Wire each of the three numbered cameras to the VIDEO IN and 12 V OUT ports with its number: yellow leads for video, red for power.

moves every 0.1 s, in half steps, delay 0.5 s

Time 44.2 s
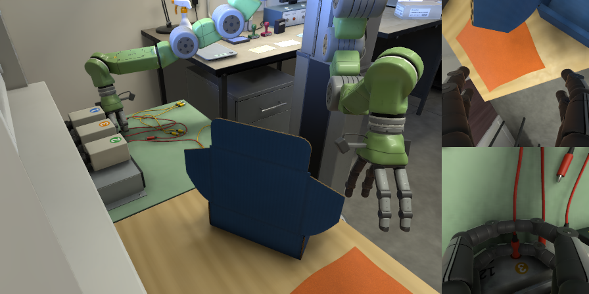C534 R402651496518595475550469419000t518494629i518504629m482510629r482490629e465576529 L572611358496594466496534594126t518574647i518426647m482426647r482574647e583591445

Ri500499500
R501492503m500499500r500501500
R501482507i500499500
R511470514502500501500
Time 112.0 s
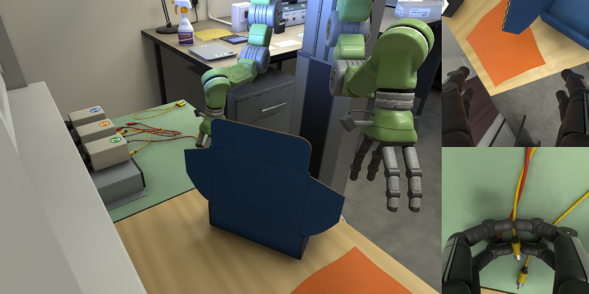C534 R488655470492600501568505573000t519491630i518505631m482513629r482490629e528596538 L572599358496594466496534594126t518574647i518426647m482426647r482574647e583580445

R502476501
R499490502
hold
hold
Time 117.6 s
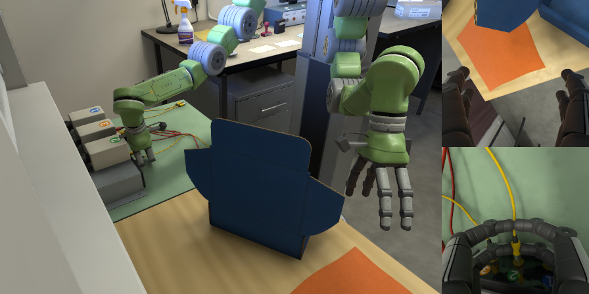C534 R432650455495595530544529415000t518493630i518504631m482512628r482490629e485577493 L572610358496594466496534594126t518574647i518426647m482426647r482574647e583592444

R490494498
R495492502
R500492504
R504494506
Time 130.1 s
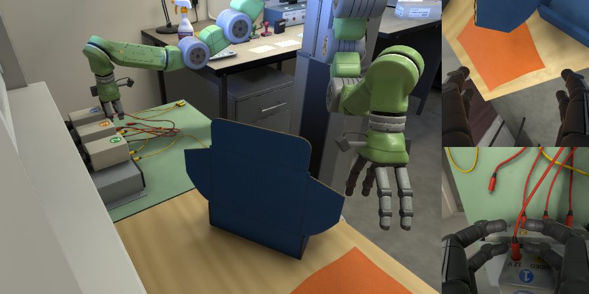C534 R399633497492598516549518415019t518483630i518518631m482518631r482482631e473582518 L572610358496594466496534594126t518574647i518426647m482426647r482574647e583592444

R575488576481536527500
R582502590479546528500
R581508592478550525500
R580516594479552517500
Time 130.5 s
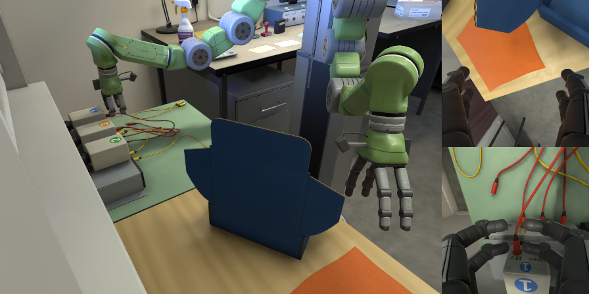C534 R404626500489599512547515413018t518483630i518518631m482517630r482483631e479586522 L572611358496594466497534594126t518574647i518426647m482426647r482574647e583592444

R580520594482554510500
R580528594486554496500
R579534593488554483500
R576540594490554474500
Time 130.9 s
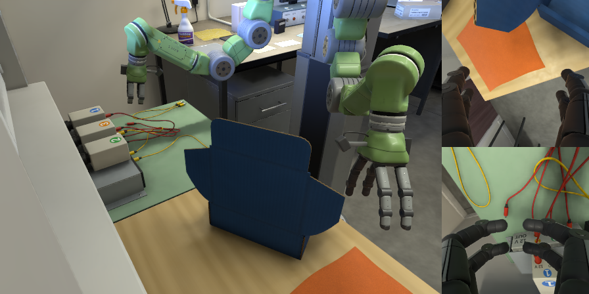C534 R420624516472596502517507402018t518483630i518518631m482517630r482483631e501602535 L572610358496594466496534594126t518574647i518426647m482426647r482574647e583592444

R576544594492554470500e537488515
R576548594493556468500e519490506 Le501502498
R576548594492554470500
R570550587494550480500
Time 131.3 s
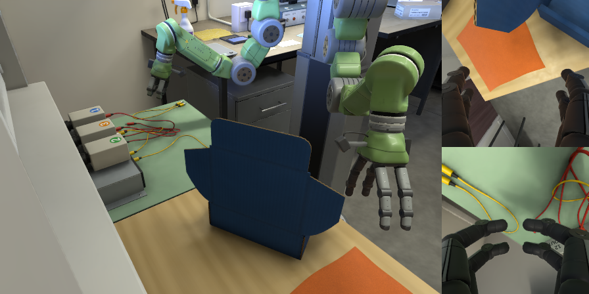C534 R437630535473596502479496402018t518483630i518518631m482517630r482483631e519609543 L572610358496594466496534594126t518574647i518426647m482426647r482574647e583592444

R559546573495544487500
R538542546499528493500
R517536521501512498500
R504522506
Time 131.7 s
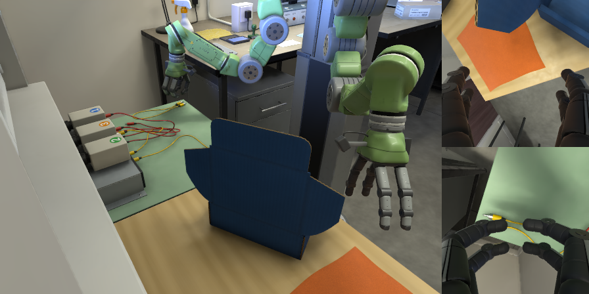C534 R453639554494600502443498418018t518483630i518518631m482517630r482483631e526608545 L572611358496594466496534594126t518574647i518426647m482426647r482574647e583592444

hold
R502500501
Re508466497
hold
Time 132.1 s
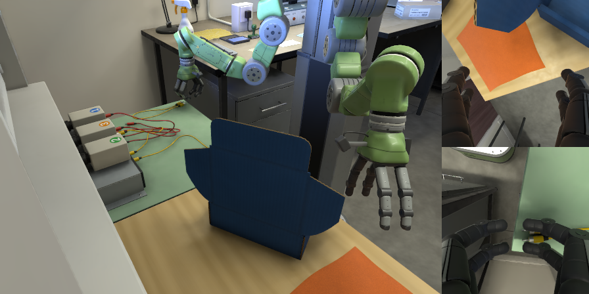C534 R462648564500600500427500432018t518483630i518518631m482517630r482483631e532611545 L572610358496594466496534594126t518574647i518426647m482426647r482574647e583592444

Re507466499
hold
hold
R502508501t500504500i500495500m500495500r500505500
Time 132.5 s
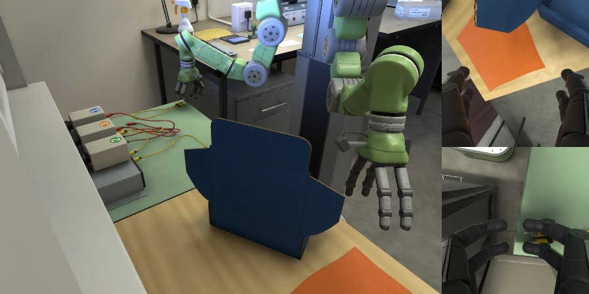C534 R462649564500600500427500432018t518483630i518518631m482517630r482483631e532611545 L572610358496594466496534594126t518574647i518426647m482426647r482574647e583592444

R502516501
R500520500498500499500t500504500i500495500m500495500r500505500
R500520500t500503500i500495500m500495500r500504500
R502516501t500503500
R500512500t500500499i500497498m500497498r500504498
R495506496t500506496i500489494m500490494r500512493
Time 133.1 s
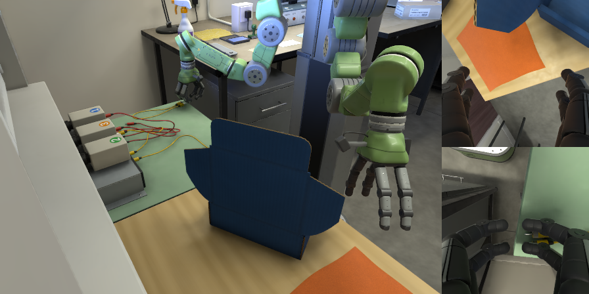C534 R462650564500600500427500432012t518486630i518514631m482514630r482486631e532612545 L572610358496594466496534594126t518574647i518426647m482426647r482574647e583592444

R490504489t500511493i500483489m500484490r500518488
R484502482m500485492
R480502476t500498503i500505504m500504504r500496503
R479500473t500497503i500506503r500495502
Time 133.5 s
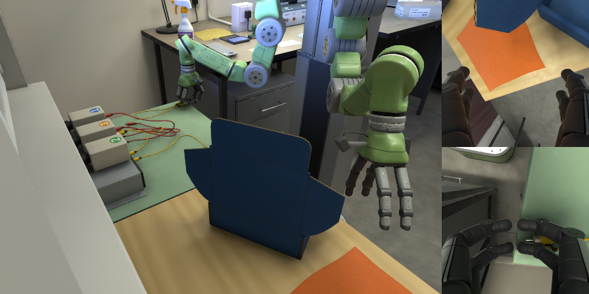C534 R462654564500600500427500432004t518489630i518510630m482509630r482490631e533613545 L572610358496594466496534594126t518574647i518426647m482426647r482574647e583592444

R483498470i500506503m500505502r500495502
R494498469m500502501
R505500469m500501500
R511500476i500499500r500501500
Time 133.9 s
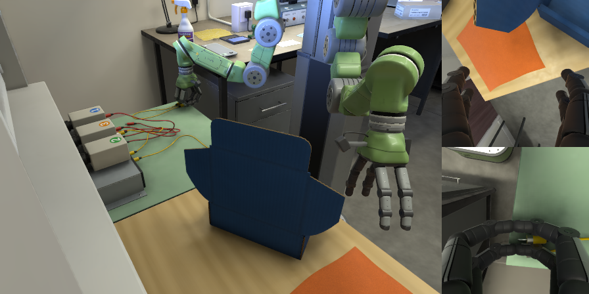C534 R458654560500600500427500432000t518493628i518505628m482506628r482494629e530613545 L572610358496594466496534594126t518574647i518426647m482426647r482574647e583592444

R512496483i500499500r500501500
R508490493m500499500
R502482501
R498474504
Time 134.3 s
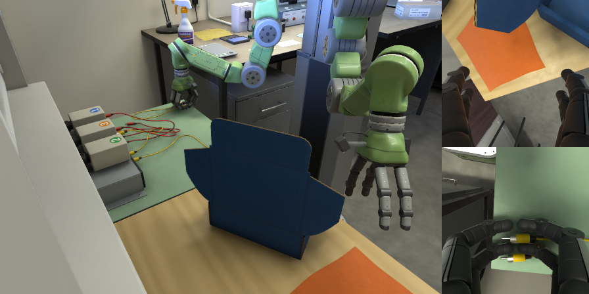C534 R456654554501600500427500432004t518490630i518510631m482510631r482490630e530613545 L572610358496594466496534594126t518574647i518426647m482426647r482574647e583592444

R498470504
R499478502
hold
hold
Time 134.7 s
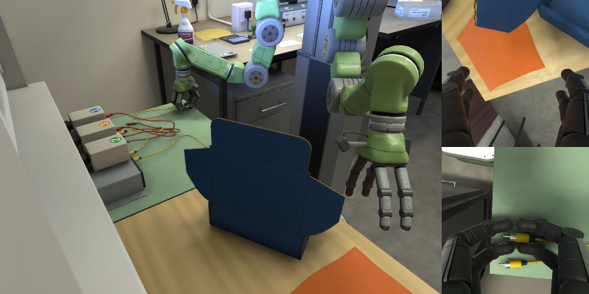C534 R458652552500600500427500432003t518490630i518509630m482510631r482491630e531613545 L572610358496594466496534594126t518574647i518426647m482426647r482574647e583592444

hold
hold
R498498504500510500500t500497500i500503500m500503500r500497500
R496496505502522501500t500492500i500509500m500509500r500491500e496492500
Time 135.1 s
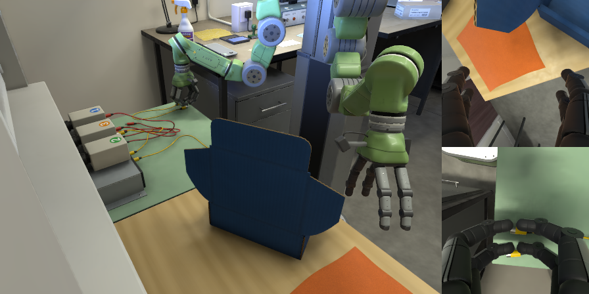C534 R457648552500600499427500432003t518490630i518509630m482509631r482491630e529611545 L572610358496594466496534594126t518574647i518426647m482426647r482574647e583592444

R491494505502540505500t500491500i500510500m500510500r500490500
R486490507502556510500r500493500
R481486509499572517500
R478482510495580522500
R477486512493584516500
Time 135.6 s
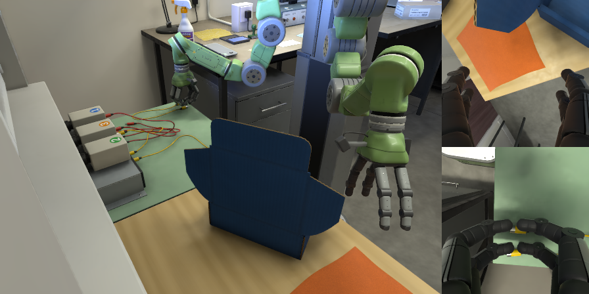C534 R457648552500600500422500438009t518487630i518512630m482512631r482488630e529611545 L572610358496594466496534594126t518574647i518426647m482426647r482574647e583592444

R478492514489584504500
R477500516486582487500
R477508516486580474500
R477512516489574471500
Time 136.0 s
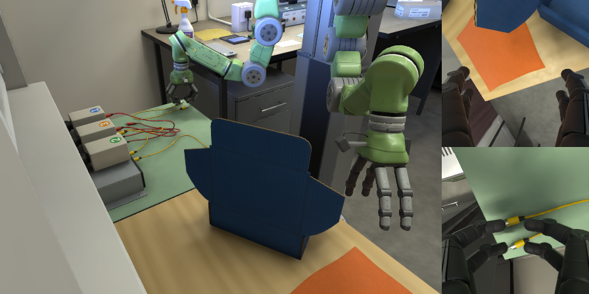C534 R453645554490599502402490481023t518480630i518519631m482519631r482481630e529612545 L572610358496594466496534594126t518574647i518426647m482426647r482574647e583592444

R482516516491566476500
R492518512495546487500
R496516505498526495500
R499510502
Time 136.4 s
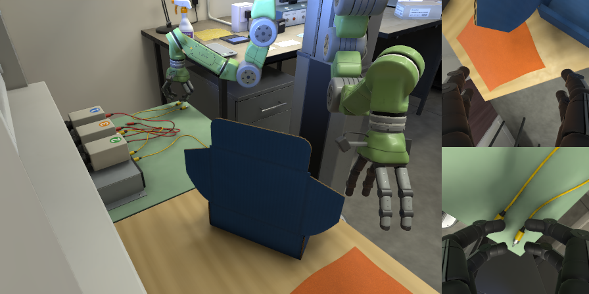C534 R448645557497600498409498541023t518480630i518520631m482520631r482481630e520611547 L572610358496594466496534594126t518574647i518426647m482426647r482574647e583592444

hold
hold
hold
R502508501t500503500i500497500m500497500r500502500
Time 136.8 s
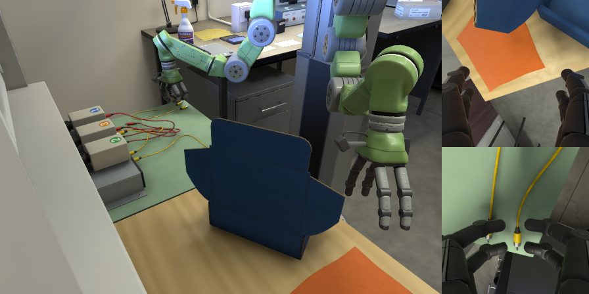C534 R445649559508599493429511570023t518480630i518520631m482520631r482481630e513608549 L572610358496594466496534594126t518574647i518426647m482426647r482574647e583592444

R501518498499498502500t500504499i500496498m500496498r500504498
R500520500t500502500i500498500m500498500r500502500
R500518500499498502500t500503499i500496498m500496498r500504498
R500514500t500505497i500492496m500492496r500508496
R502508501t500499501i500501501m500501501r500499501
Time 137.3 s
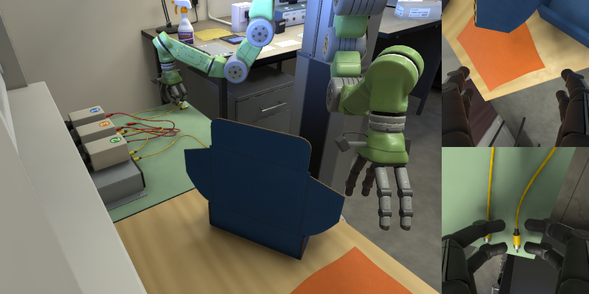C534 R445650559508599493430511571023t518480630i518520631m482520631r482481630e513609549 L572610358496594466496534594126t518574647i518426647m482426647r482574647e583592444

R502504501
Rm500505503
hold
Rm500503502
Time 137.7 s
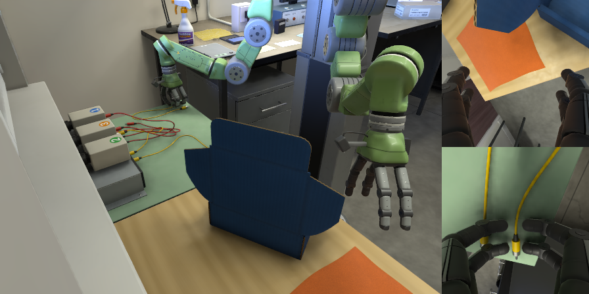C534 R445654559507599492429511570014t518485630i518515629m482515629r482485629e514610549 L572610358496594466496534594126t518574647i518426647m482426647r482574647e583592444

Rm500504502
Ri500503502
Rt500504500i500499502m500500502r500503500
Rt500506499i500496501m500497501r500505500
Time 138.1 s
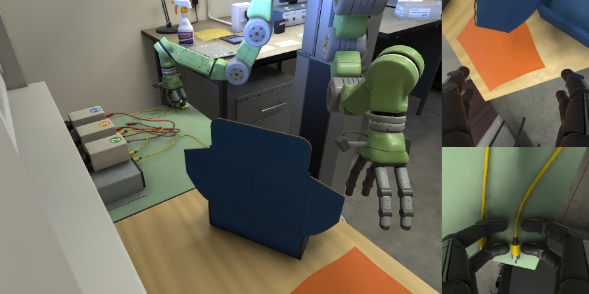C534 R445655558507599492429510570016t518483631i518515630m482515629r482483630e514610548 L572610358496594466496534594126t518574647i518426647m482426647r482574647e583592444

R502506501t500505500m500496501
Rt500504500i500495500m500496500r500505500
Rt500503500i500495500m500496500r500500501
Rt500503500m500501501r500499500
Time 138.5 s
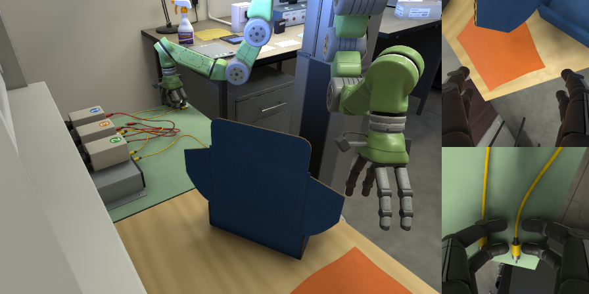C534 R445655558507599492429510570017t518483631i518516630m482516630r482483630e514610548 L572610358496594466496534594126t518574647i518426647m482426647r482574647e583592444

Rt500504500i500496501
Rt500504500i500496501r500501499
Rt500504500i500496501
Rt500505499i500495500
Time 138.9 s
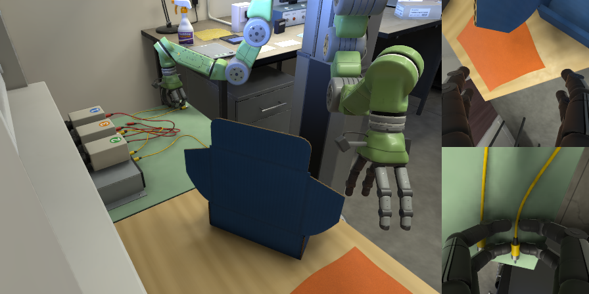C534 R445655559506600493429510570005t518489631i518511630m482512630r482487631e514610549 L572610358496594466496534594126t518574647i518426647m482426647r482574647e583592444

Rt500503499i500499500
Rt500507494i500488493m500489495r500512494
Rt500514488i500478484m500479487r500522486
R504500502t500520483i500471475m500473479r500528478
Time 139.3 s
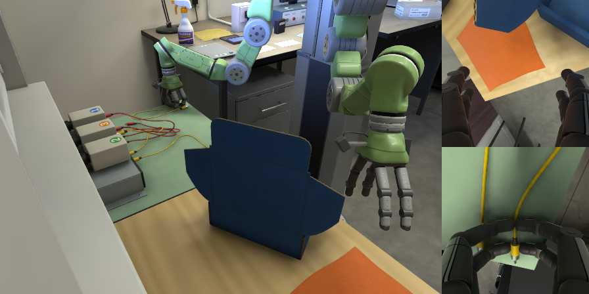C534 R445655559506600492429510570000t518493631i518507630m482512630r482486631e514610548 L572610358496594466496534594126t518574647i518426647m482426647r482574647e583592444

R505496498500498500500m500474480r500527479
R508492488500490500500i500472476
R512490475498478499500r500526480
R516486459498464504500
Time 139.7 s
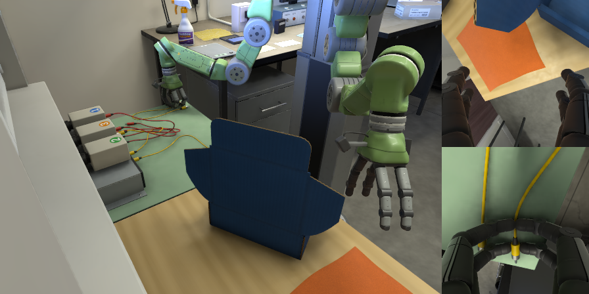C534 R445655558506599492429510570000t518493631i518507630m482511629r482488630e514610548 L572610358496594466496534594126t518574647i518426647m482426647r482574647e583592444

R520480446500454509500
R525476441501450518500
R525474441501448527500
R525472441501448536500
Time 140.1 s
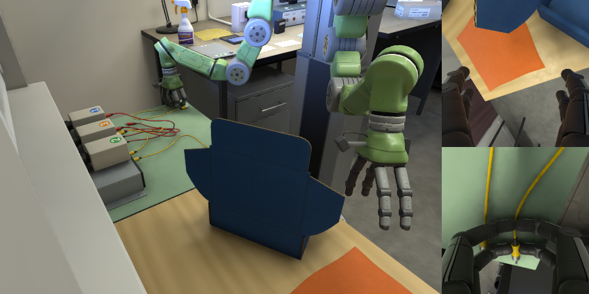C534 R446654557507599492426510566000t518494631i518507630m482511629r482489629e515610548 L572610358496594466496534594126t518574647i518426647m482426647r482574647e583592444

R523470440502450538500
R524472443502452534500
R524476443503452528500
R522478442504450520500
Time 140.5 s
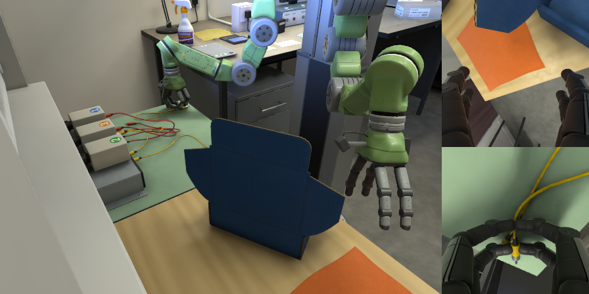C534 R450650545500600494408502538000t518494631i518507630m482511629r482489629e525611545 L572610358496594466496534594126t518574647i518426647m482426647r482574647e583592444

R522480442508450512500
R522482442510452507500
R525484441512452503500
R524484438512450503500
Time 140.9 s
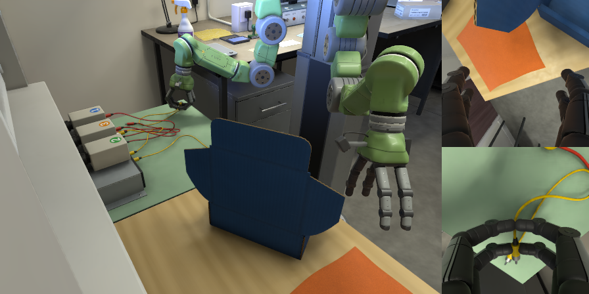C534 R454644533477597493403477502000t518494631i518507630m482511629r482489629e540612546 L572610358496594466496534594126t518574647i518426647m482426647r482574647e583592444

R522484433511448505500
R517488420516438507500
R511494404521428507500
R507502393530420501500
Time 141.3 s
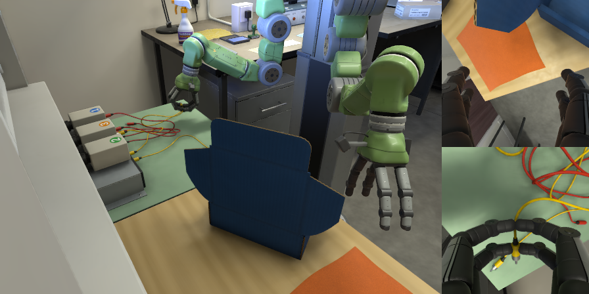C534 R458640520472595490411470466000t518494631i518507630m482511629r482489629e542612548 L572610358496594466496534594126t518574647i518426647m482426647r482574647e583592444

R501508391538418493500
R498512387547416484500
R497516385552414477500
R489520385550412477500
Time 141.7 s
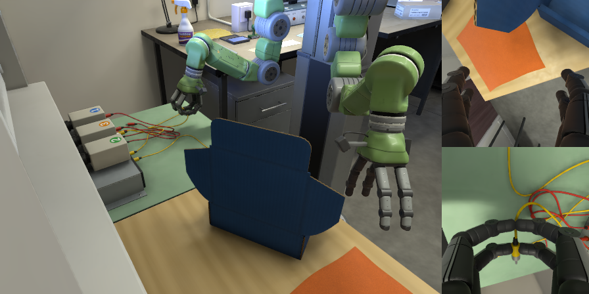C534 R462637504472595490435473429000t518494631i518507630m482511629r482489629e535611547 L572610358496594466496534594126t518574647i518426647m482426647r482574647e583592444

R476524388545414479500
R452526402532428482500
R432528417521444488500
R430528437509466495500
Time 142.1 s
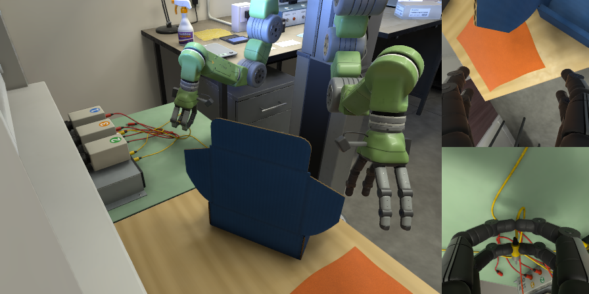C534 R462639481482598505487503401000t518494631i518507630m482511629r482489629e518605528 L572610358496594466496534594126t518574647i518426647m482426647r482574647e583592444

R438528457500484500500
R455524473
R468518483495498502500
R483510494
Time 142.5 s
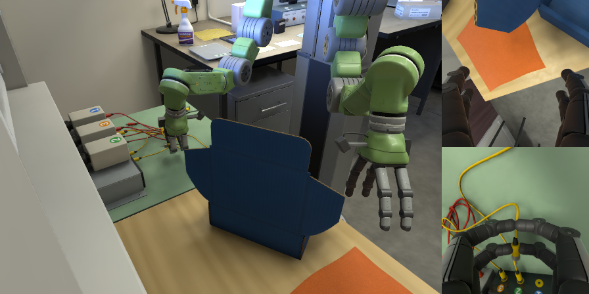C534 R454645458488595527543530415000t518494631i518507630m482511629r482489629e503593502 L572611357496594466496534594126t518574647i518426647m482426647r482574647e583592444

R493504501
hold
hold
hold
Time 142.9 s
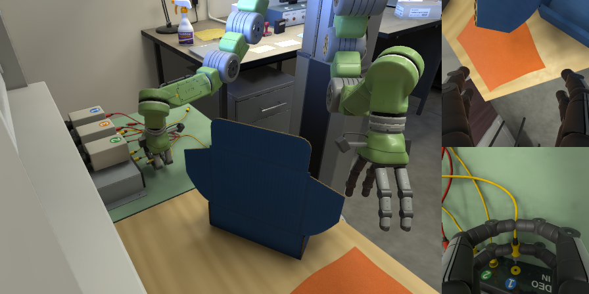C534 R443650449486595529553532422000t518494631i518507630m482511629r482489629e496585494 L572611358496594466496534594126t518574647i518426647m482426647r482574647e583592444

hold
R500500504
hold
hold
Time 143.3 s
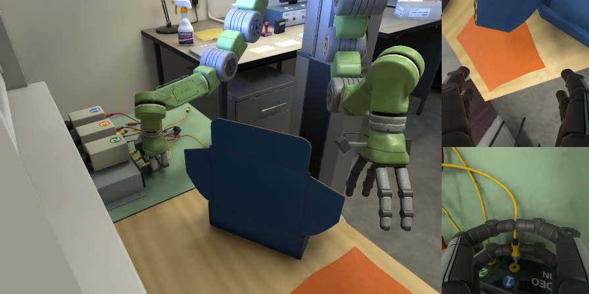C534 R442651448485595527553531421000t518494631i518507630m482511629r482489629e496585494 L572611358496594466496534594126t518574647i518426647m482426647r482574647e583592444

R498498504
hold
R501498503
hold
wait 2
